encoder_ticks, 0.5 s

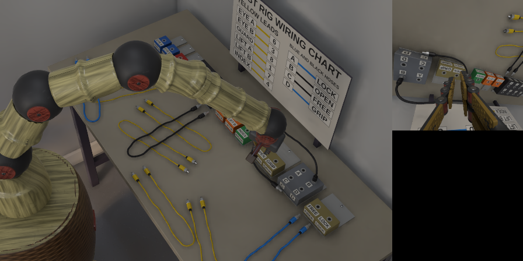R joints 1 33 31 70 34 45 -73, 739 98 163, 12 39 -91, -75 64 18, 13. Torso joints 312. Base. Camera 354 -866 1502, 11 62 -78, 99 -17 1
2059,2420,2400,2840,2436,2557,1222,13,312,0,0,2048

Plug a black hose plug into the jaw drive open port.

2003,2425,2423,2828,2294,2489,1016,13,312,0,0,2048
